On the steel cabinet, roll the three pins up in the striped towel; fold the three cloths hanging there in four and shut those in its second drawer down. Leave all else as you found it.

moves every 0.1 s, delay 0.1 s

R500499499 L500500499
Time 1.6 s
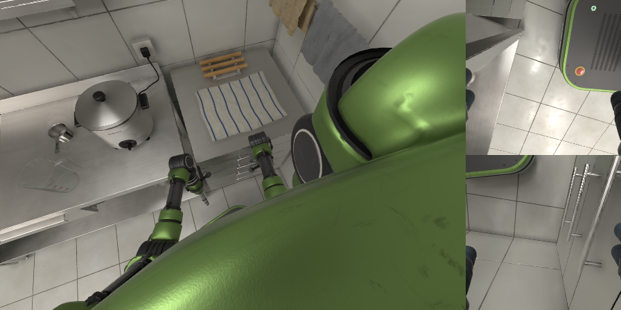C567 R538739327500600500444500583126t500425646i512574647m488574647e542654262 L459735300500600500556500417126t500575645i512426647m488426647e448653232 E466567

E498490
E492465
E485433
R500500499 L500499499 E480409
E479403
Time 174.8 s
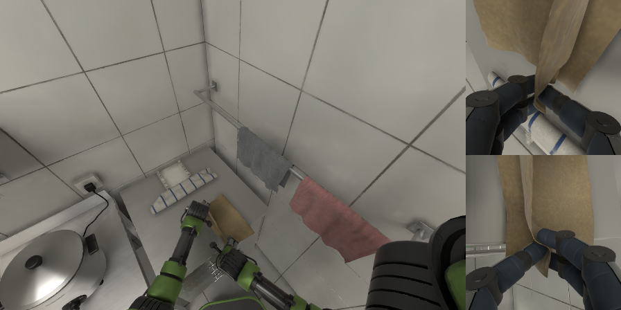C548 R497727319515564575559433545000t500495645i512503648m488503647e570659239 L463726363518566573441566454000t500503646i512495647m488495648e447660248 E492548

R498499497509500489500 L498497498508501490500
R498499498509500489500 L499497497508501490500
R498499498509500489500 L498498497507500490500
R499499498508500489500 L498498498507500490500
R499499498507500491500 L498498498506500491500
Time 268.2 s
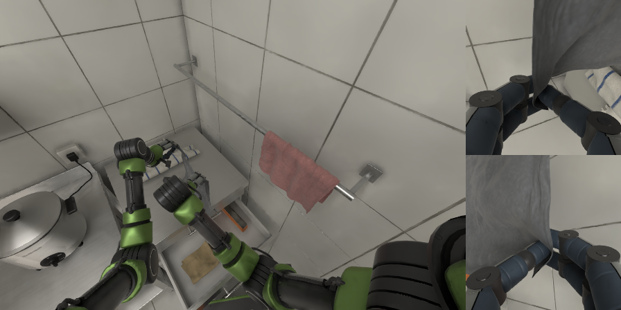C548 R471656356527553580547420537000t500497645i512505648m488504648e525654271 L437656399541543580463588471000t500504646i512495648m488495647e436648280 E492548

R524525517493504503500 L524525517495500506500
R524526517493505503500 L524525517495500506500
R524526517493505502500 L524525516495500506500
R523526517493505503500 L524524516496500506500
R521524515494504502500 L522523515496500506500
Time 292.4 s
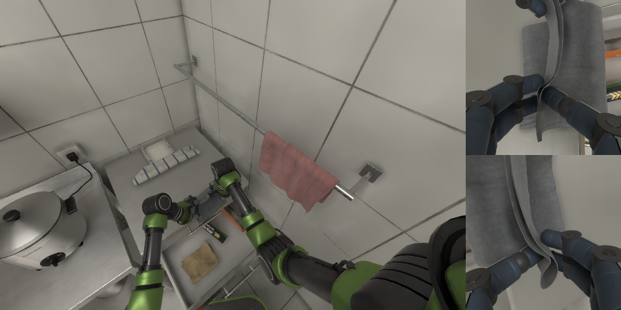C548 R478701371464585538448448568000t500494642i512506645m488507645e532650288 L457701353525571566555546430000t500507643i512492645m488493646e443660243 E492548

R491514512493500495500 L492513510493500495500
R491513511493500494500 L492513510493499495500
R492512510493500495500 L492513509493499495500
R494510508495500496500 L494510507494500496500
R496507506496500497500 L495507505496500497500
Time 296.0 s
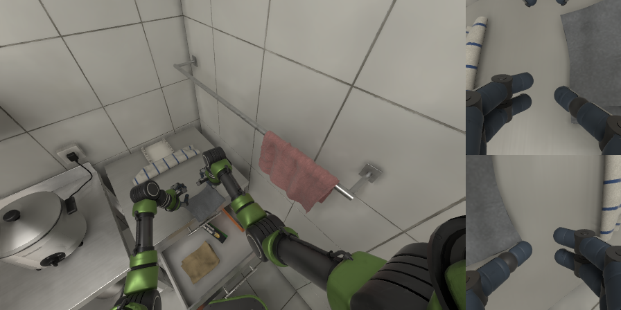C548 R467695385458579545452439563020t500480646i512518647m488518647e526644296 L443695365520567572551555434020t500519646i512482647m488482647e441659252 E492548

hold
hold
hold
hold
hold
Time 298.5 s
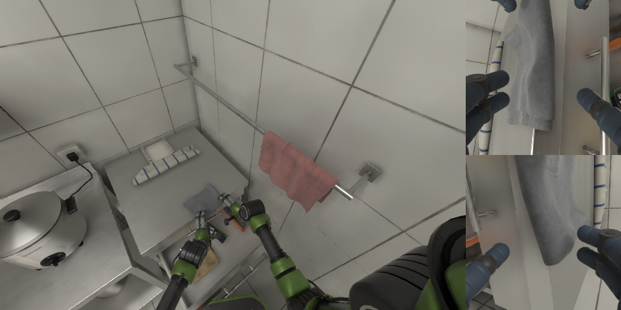C548 R488716362436546562472411537064t500458646i512540647m488540647e551661255 L467716343496534594525591468064t500541646i512460647m488460647e439659217 E492548

R489501513 L490501512
R492500509 L492500508
hold
R498499502 L498499502
hold
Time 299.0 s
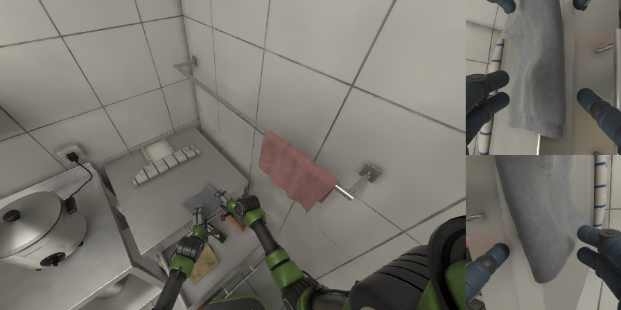C548 R485716366436546562472412537064t500458646i512540647m488540647e549660260 L464717346496534594525592468064t500541646i512460647m488460647e440660219 E492548

hold
hold
R500502500 L500500500
R500505500 L500501500502500501500
R500510500 L499501501503500502500
R499513500 L499501501504500503500
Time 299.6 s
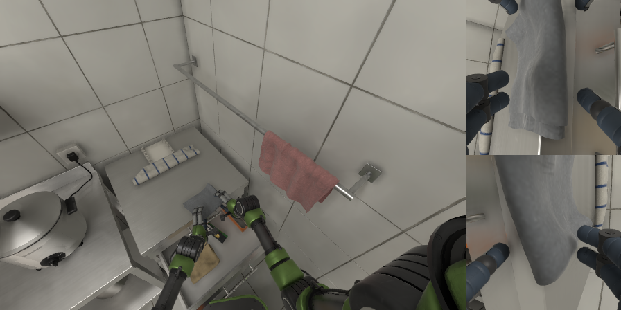C548 R484717366436546562472412537064t500458646i512540647m488540647e549660260 L464717347495532594524592470064t500541646i512460647m488460647e440660219 E492548

R499513500 L499501502504500503500
R500511499 L499501501504500503500
R502507497 L499501501504500503500
R504504494 L499501501503500503500
R506501491 L499501501504500503500
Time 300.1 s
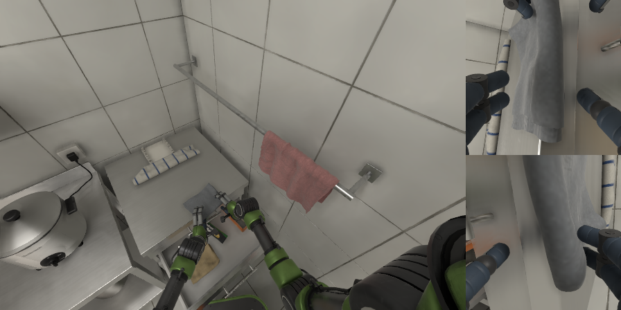C548 R485722366436546562472412537064t500458646i512540647m488540647e549660261 L463718348494527596520595475064t500541646i512460647m488460647e440660219 E492548

R507499490 L499501501504500503500
R507499491
R506499493 L499501500503500502500
R503499495502500501500t500504500i500497500m500497500 L500499500t500496500i500503500m500503500
R501498498503500502500t500503500 L500498499t500497500
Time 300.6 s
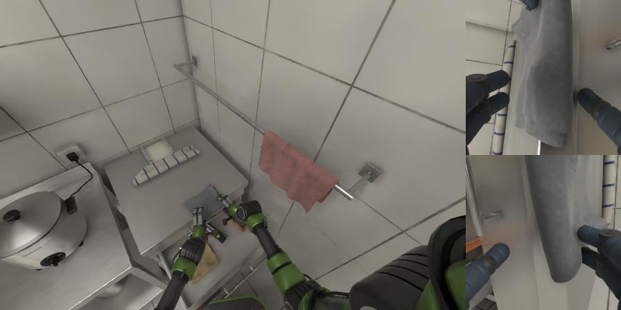C548 R487722363436545562472411536062t500460646i512539647m488539647e550661257 L463718348493523597517596479062t500540646i512461647m488461647e440660220 E492548

R500497500504500503500 L500497499t500497500
R499497501504500503500t500508499i500493499m500493499 L500497498t500492499i500507499m500507499
R499497501505500503500t500501500i500499500m500499500 L501496498t500499500i500501500m500501500
R499498500505500504500t500506499i500495499m500495499 L501496498t500495499i500504499m500504499
R499497500505500504500t500503500i500497500m500497500 L501495499501500501500t500490498i500506499m500506499
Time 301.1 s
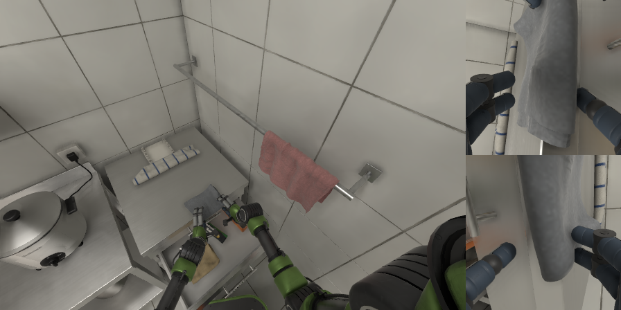C548 R487721364434539565476408531051t500466645i512534646m488534646e551661256 L463717348493523597517596479052t500535645i512466646m488466646e440660219 E492548

R499497500504500504500i500498500m500498500 L501496498t500488498i500508499m500508499
R499497500505500503500t500508499i500494500m500494500 Lt500485497i500511498m500511498
R499497501505500503500t500504500i500496500m500495500 L501497499i500509499m500509499
R499497501505500503500t500504500i500496500 L500496499t500488498i500510499m500510499
R499497501504500504500t500504500i500496500m500495500 L500496499t500492499
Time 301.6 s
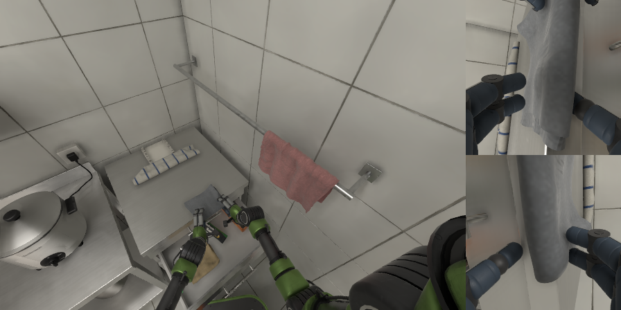C548 R486720364433532567480405526039t500472645i512529646m488528646e552661255 L463716348493522597516597479025t500521642i512478644m488478645e439660219 E492548

R499497500503500503500t500504500i500496500m500495500 Lt500491498i500507499m500507499
R500496499t500504500i500496500 L501497499t500493499i500505499m500505499
R500496499t500504500i500496500m500495500 Lt500492498i500506499m500506499
R500496499t500504500i500496500m500496500 Lt500496500i500504500m500504500
R500496499501500500500i500496500m500496500 Lt500495499i500505499m500505499
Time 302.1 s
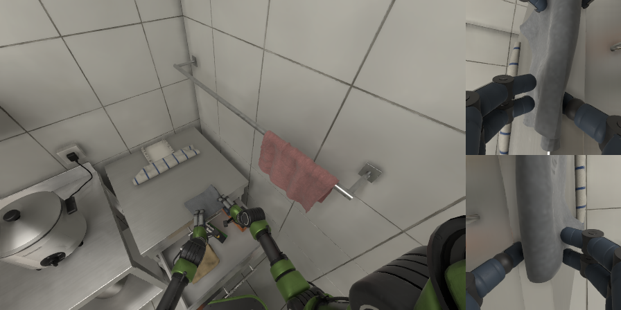C548 R486718364432529567483404523028t500478645i512523646m488522646e552661254 L464715347493522597516597479008t500512641i512487643m488487643e439659219 E492548

R501496498t500504500i500496500m500496500 L500499499t500497500i500503500m500503500
R501495498i500496500m500496500 L501499499t500494499i500504500m500504500
Rt500504500i500496500m500496500 L501500498t500493498i500505499m500505499
R500496499t500504500i500496500m500496500 Lt500493498i500505499m500505499
R500496498501500501500i500496500m500496500 L501501497t500497500
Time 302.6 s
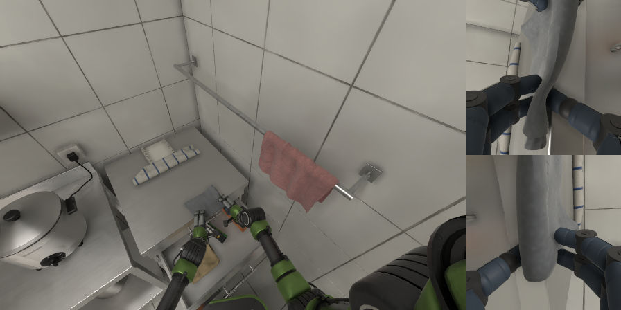C548 R486717364432528568482404522017t500483645i512518646m488517646e552661253 L464715347493522597516597479000t500507641i512491643m488491643e439659218 E492548

R501494498t500504500i500496500m500496500 L501501497499500499500t500501502i500500501m500500501
R501494498i500496500m500495500 L502502497t500502502i500499501m500499501
Rt500504500i500496500m500495500 Lt500501501i500500501m500500501
R500497499t500504500i500496500m500495500 L501501498
Ri500496500m500495500 Lt500499500i500501500m500501500
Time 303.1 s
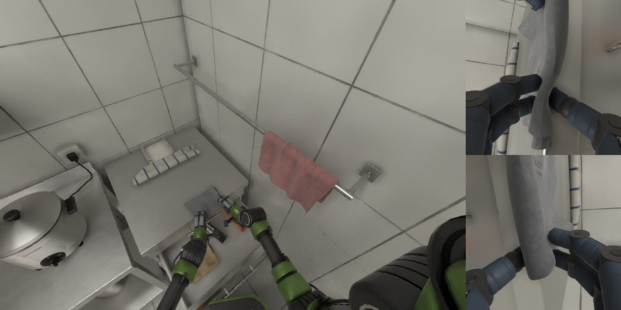C548 R486715364432527568483404522005t500489645i512512646m488510647e553661252 L464716346493523597517596479001t500508643i512491645m488490645e439659218 E492548

Rt500504500i500496500m500495500 Lm500502500
Rt500504500i500496500m500495500 Li500501500
Ri500496501m500495500 Lt500499500i500502500
Rt500504500i500495500m500494499
Rt500505500i500494500m500493499 Lt500498500m500502500
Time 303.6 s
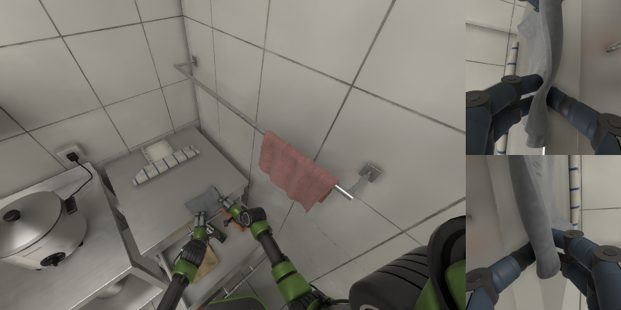C548 R486715364432527568483404522000t500490646i512508648m488506648e553661252 L464716346493523597517596479000t500508643i512491645m488491645e439659218 E492548

Rt500501500i500493499
R500499499t500501499i500492499m500497499 Li500502499
R500498498t500510496i500492496m500491496 L500498498t500497499m500503499
R501496495499500499500t500517493i500489494m500487494 L501495495499500499500i500503499
R501493490498500498500t500522490i500486492m500483492 L502492490498500498500
R501489486497500498500 L502488486497500498500
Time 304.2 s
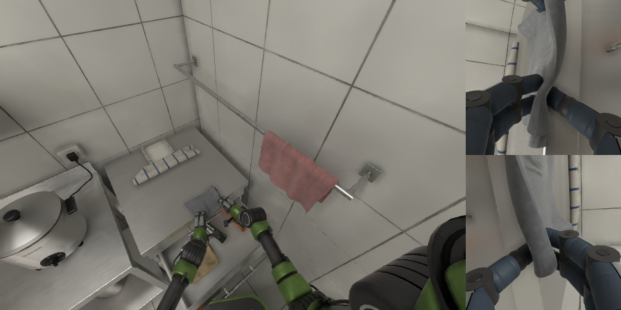C548 R487715363432528568483404522000t500490647i512507648m488506648e553661251 L464715346493523597517596478000t500508643i512492645m488491646e438659217 E492548

R502486481496500497500t500515493i500488495m500487494 L502484482496500497500
R502484478495500497500t500511495i500492496m500490495 L503482479495500496500
R502483476495500496500 L502482477495500496500
R501484475494500495500 L502483476495500496500
R499485473494500495500 L499485474494501495500
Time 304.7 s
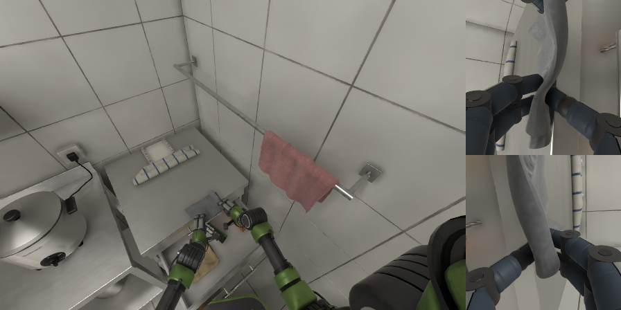C548 R487709355434536566478407529000t500491646i512507648m488506648e556661245 L465709338494530595522593471000t500508643i512492645m488492646e435657210 E492548

R496488472494500495500 L497487472494501495500
R494490470493500495500 L495490471493500494500
R492493470493500495500 L493493470493500494500
R491494469493500494500 L491494470493500494500
R489495470493499494500 L489495470493500495500
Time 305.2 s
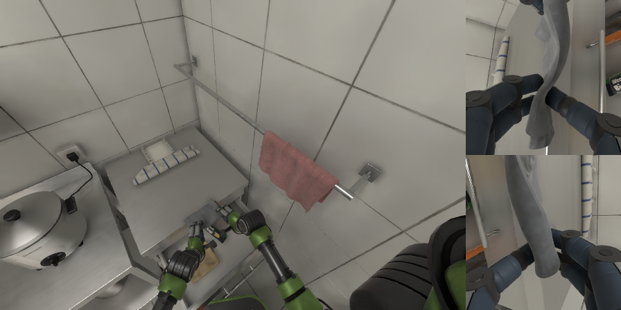C548 R485705344437546562472411537000t500491646i512507648m488506648e559660241 L464705327497539592529589463000t500508643i512492645m488492646e433654201 E492548

R485496472493499494500 L485497472493500495500
R482498475493500495500 L481499474493500495500
R477499478493500495500 L476500478493500495500
R473501480493500495500 L473500481494500495500
R470502482493500495500 L471502482494500495500
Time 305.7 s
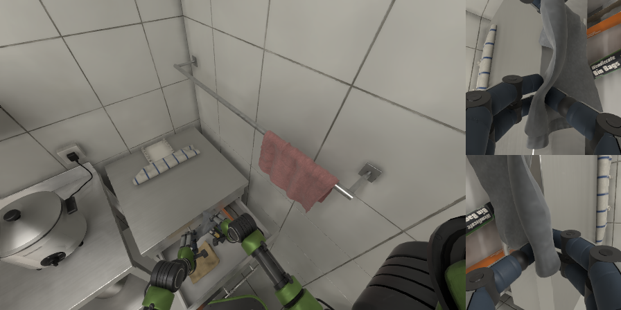C548 R479705334440556557465418545000t500491646i512507648m488506648e559660243 L457705317501548588535582455000t500508643i512492645m488492646e440650191 E492548

R469502484494500496500 L470502483494500495500
R471502485494499496500 L472502484495500496500
R475501487495499497500 L475501486495500496500
R480501489496499497500 L481501490
R486501492497500498500 L487500493497500498500
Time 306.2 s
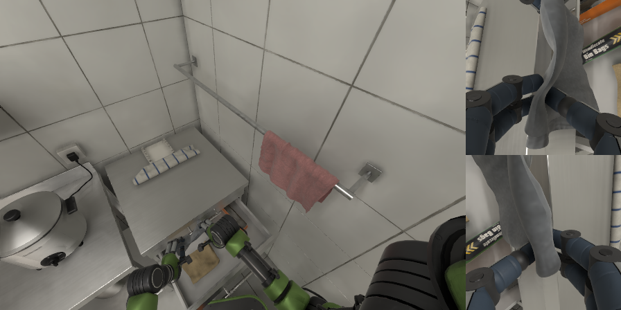C548 R467706328444564552460424551000t500491646i512507648m488506648e555661249 L446706311504554584540576449000t500508643i512492645m488492646e455649190 E492548

L492500496
R496500498
hold
L500500499500499500500
hold
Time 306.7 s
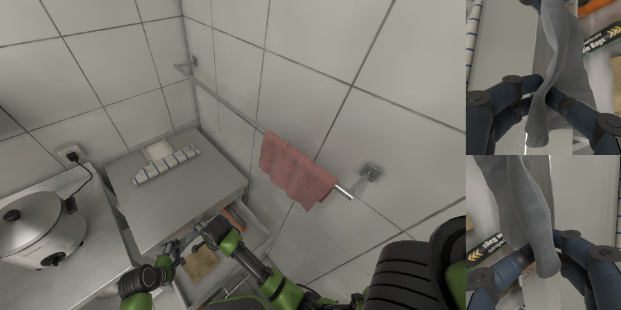C548 R464706326445566551459425553000t500491646i512507648m488506648e553661251 L443706309505556583541575447000t500508643i512492645m488492646e457649191 E492548

hold
hold
hold
R501502499 L501501500
R501506499e500507500 L501506500e501507500
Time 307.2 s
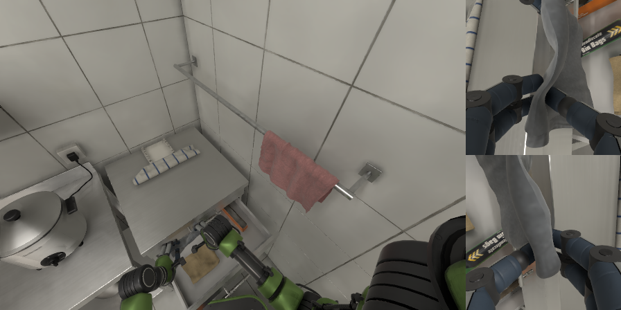C548 R464706326445566551459425553000t500491646i512507648m488506648e553661251 L443706309504556583541575448000t500508643i512492645m488492646e457649190 E492548

R501514499e500515500 L500513500e501515500
R500521499e500523500 L500521499e501523500
R500528499e500527500 L500528499e501527501
R500532500e500528500 L500533499e500529501
R500533500e500528500 L501534499e500529501
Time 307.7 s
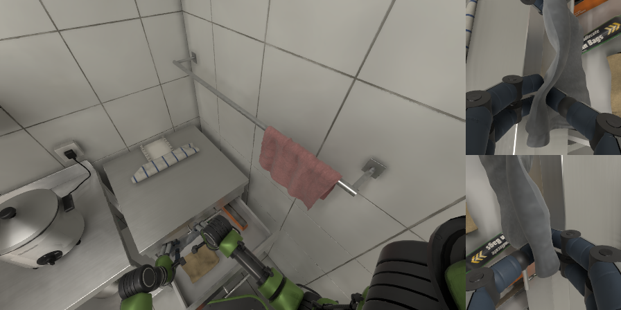C548 R464707326445566551459425553000t500491646i512507648m488506648e553662251 L443707309504556583541575448000t500508643i512492645m488492646e457650191 E492548

R501531500e500528500 L501531500e500529501
R501530499e500528500 L501529500e500528501
R501527499e500528500 L500527500e501528500
R500527499e500528500 L500527499e501528500
R500527499e500528500 L500527499e501528500
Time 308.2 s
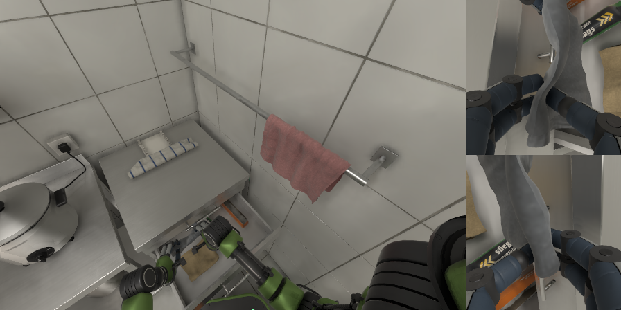C548 R464708326445566551459425553000t500491646i512507648m488506648e553661251 L443708309504556583541575448000t500508643i512492645m488492646e457649191 E492548

R500527499e500528500 L500527499e501528500
R501527500e500528500 L500527499e501528500
R501527500e500528500 L501527500e500528500
R501527500e500528500 L501527500e500528500
R500527499e500528500 L501527500e500528500
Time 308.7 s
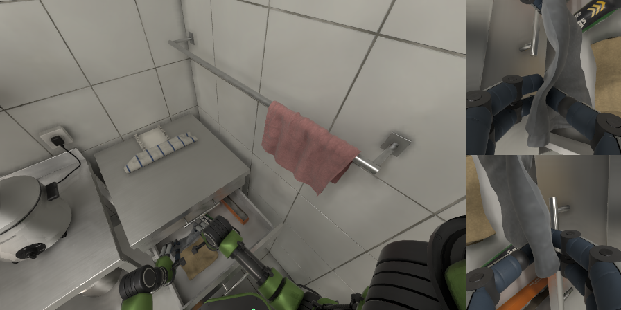C548 R464708326445566551459425553000t500491646i512507648m488506648e553662251 L443708309504556583541575448000t500508643i512492645m488492646e457650191 E492548

R500527499e500528500 L500527499e501528500
R500525499e500528500 L500524499e501528500
R500519500e500526500 L500519499e501526499
R500512500e500518500 L500512500e501518500
hold
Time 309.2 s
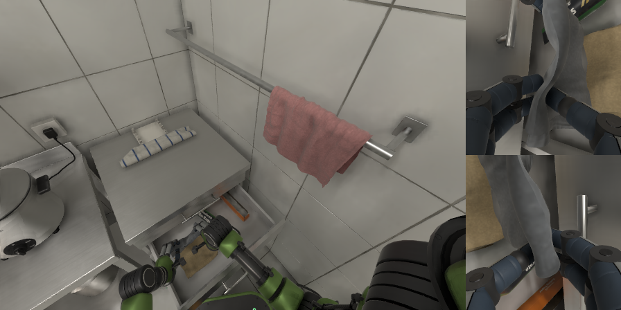C548 R464707326445566551459425553000t500491646i512507648m488506648e553662251 L443707309504556583541575448000t500508643i512492645m488492646e457650190 E492548

hold
hold
hold
L501500499
hold
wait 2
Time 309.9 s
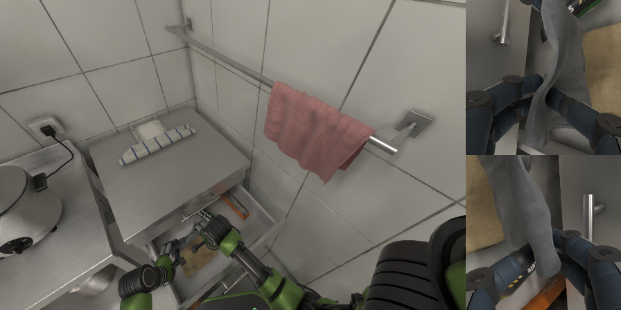C548 R464706326445566551459425553000t500491646i512507648m488506648e553661251 L443706309504556583541575448000t500508643i512492645m488492646e457649190 E492548

R499500501 L499500502
R497500504 L496500505
R493501509501500500500 L492501510501501500500
R490502514501500501500 L489502513501501501500
R488502517502500501500 L487503516
R487503517 L487503517501500501500
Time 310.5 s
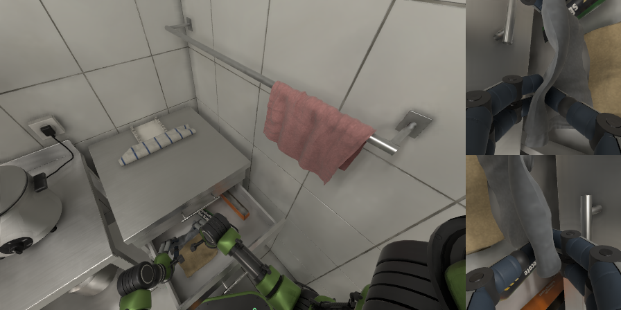C548 R462707329445565551460425552000t500491646i512507648m488506648e550661253 L440707312505555583540575448000t500508643i512492645m488492646e458651195 E492548

R490505513 L489506513
R493508509500500500500 L493509508
R498512502499500499500 L498512502499500499500
R502515498498500498500 L502514498498500499500
R505517494497500498500 L504516495497500498500
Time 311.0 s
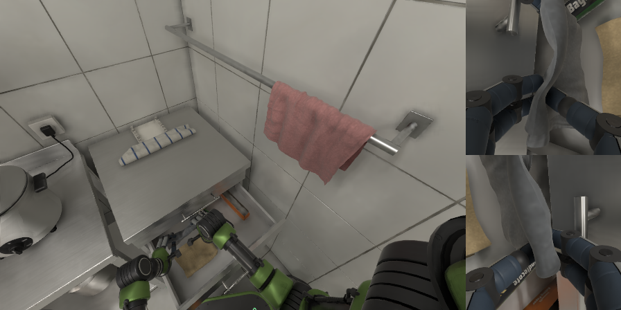C548 R459710333445566551459425552000t500491646i512507648m488506648e547660256 L437710316505555583541575448000t500508643i512492645m488492646e458653199 E492548

R506517492496500497500 L506517493497500497500
R507517491495500497500 L507518491496500496500
R507517490495500496500 L507517490495500496500
R508518490494500495500 L508517489493500495500
R508517489493500494500 L508517489493500495500
